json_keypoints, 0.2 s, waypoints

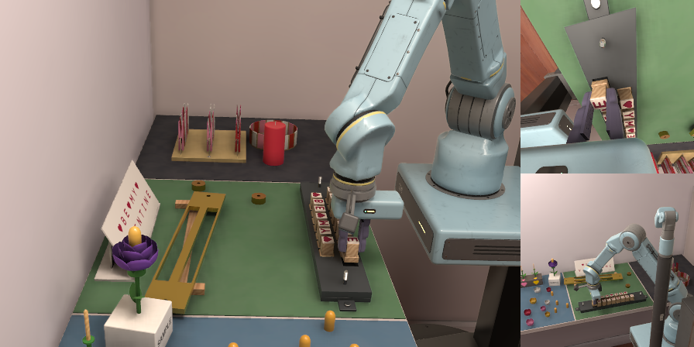R 383 355 55, 0 0 -100, 100 1 0, 18. Camera 559 1169 540, -4 -91 -41, -100 2 4
{"arm": {"points": [382.5, 354.5, 175.1, 363.5, 354.6, 55.0, 401.6, 354.9, 55.1]}}

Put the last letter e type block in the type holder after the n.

{"arm": {"points": [382.2, 354.5, 173.0, 367.0, 354.6, 53.0, 398.1, 354.9, 53.1]}}
